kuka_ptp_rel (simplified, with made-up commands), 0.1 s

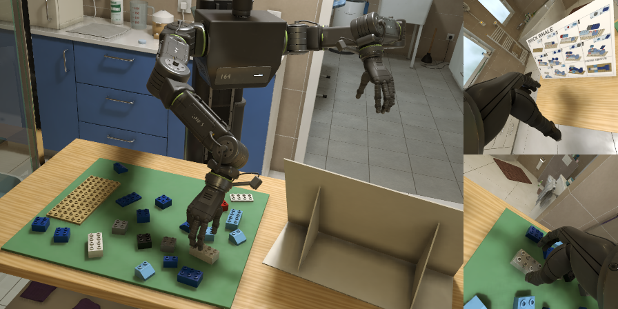R joints 88 25 -111 49 64 -67 88, 700 -305 63, -1 0 -100, 62 -79 0, 53, tips 13 6 105, 20 72 106, 5 72 105, -8 34 56, -18 33 50. L joints 110 52 -89 109 75 -81 58, 541 191 303, 0 0 -100, -100 0 0, 81, tips 13 10 103, 18 -89 104, 3 -90 105, -11 -90 102, -24 -88 86. Torso joints 706. Base. Camera 1501 -614 742, -81 35 -47, 35 93 9

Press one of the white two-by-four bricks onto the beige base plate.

R: GRIP(53.7)
